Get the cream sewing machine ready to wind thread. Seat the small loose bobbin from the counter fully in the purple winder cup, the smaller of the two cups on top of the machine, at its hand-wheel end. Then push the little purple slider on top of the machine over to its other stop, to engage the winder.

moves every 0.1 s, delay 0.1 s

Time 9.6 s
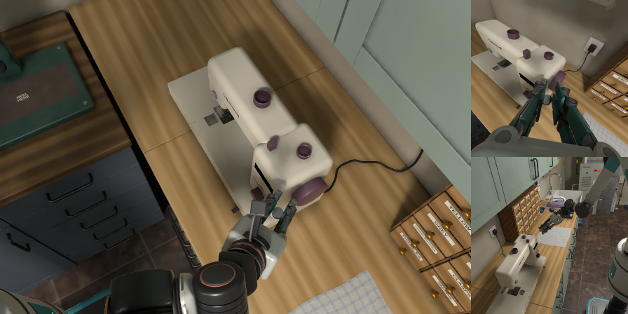C565 R519678311545559567582502443019e425553254

R501473535501511497500
R503481532502509497500
R503489525502506498500
R502493518501504498500
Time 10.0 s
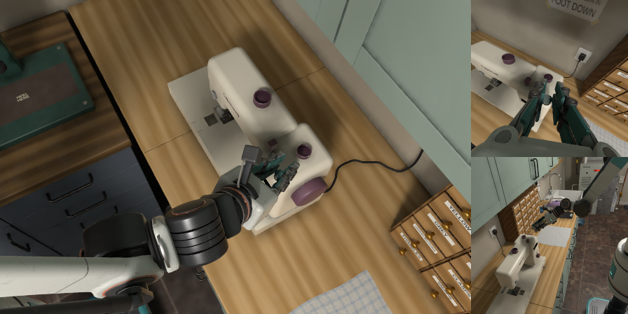C565 R520669325556557561573501432019e416550259

R501496509
hold
hold
hold
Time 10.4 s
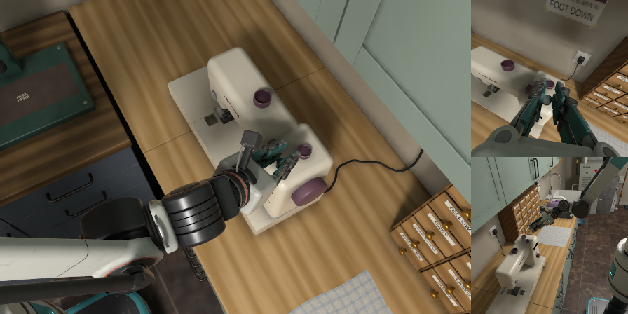C565 R520669327557556560572500431019e416550260

hold
hold
R499499498
R500499497
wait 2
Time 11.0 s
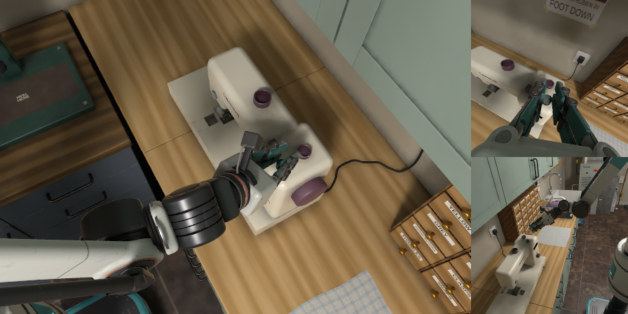C565 R520669327557556560572500431019e416550260

hold
R507499507
R516500516
R522503522
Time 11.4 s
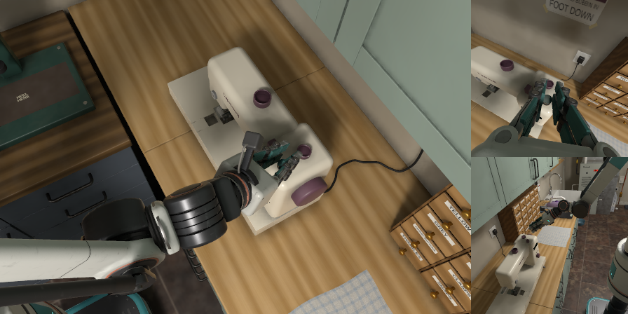C565 R522669329557556560572500431019e419551262

R524506524
R520509519
R513511512
R506510506
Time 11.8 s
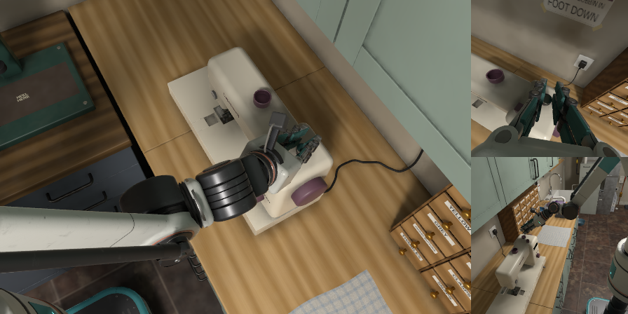C565 R532673338557556560572500431019e427557267

R502508502
R500504500
hold
hold
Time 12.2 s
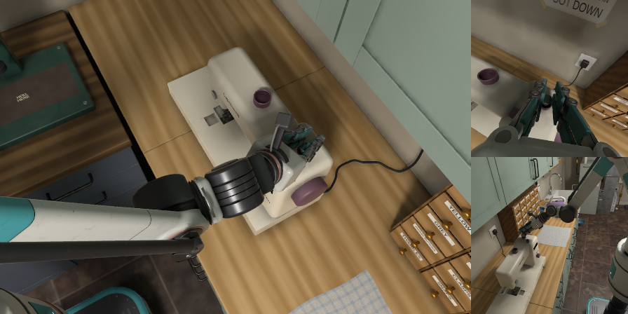C565 R534676340557556560572500431019e429558269

hold
R499499498
R499500498
R499501498
R499502499
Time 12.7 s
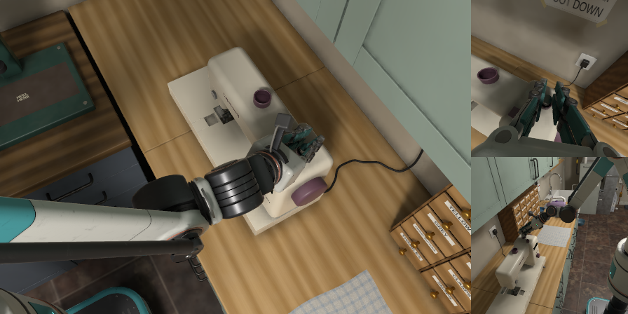C565 R534677340557556560572500431019e430559269

R499503499
R499503499
R499503499
R499502499
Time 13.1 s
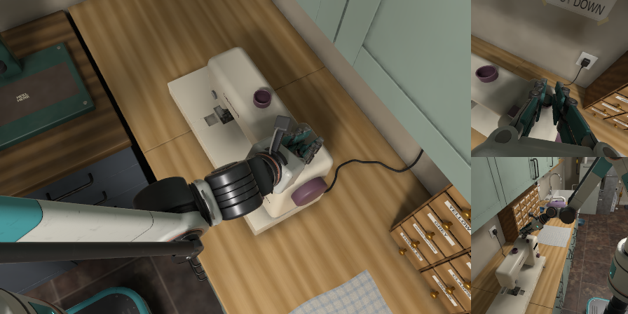C565 R534679340557556560572500431019e431560269

R499498499
hold
hold
hold
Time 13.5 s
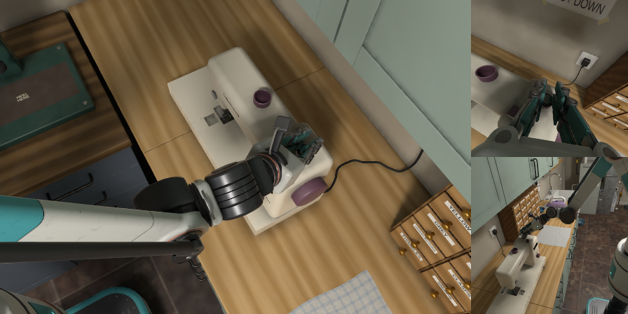C565 R533679340557556560572500431019e431560269

hold
hold
R500499499500500500514
hold
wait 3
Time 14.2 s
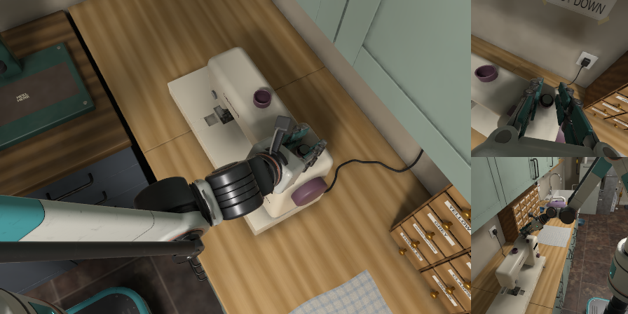C565 R534679340557556560572500431033e431560269

hold
R496489500500500500481
R491479502501500500467
R484478506
R478482510
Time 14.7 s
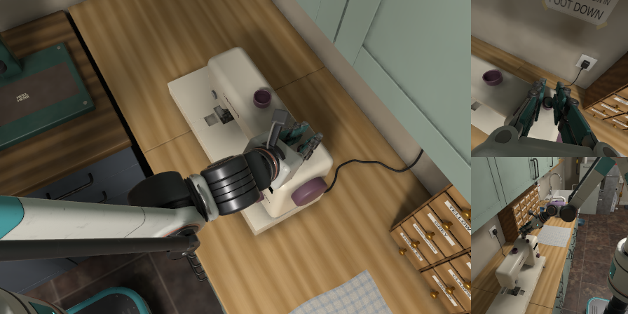C565 R530673341557556560572501431000e425556268

R475489514500500499500
R474495515
R474502514
R476507511501499499500
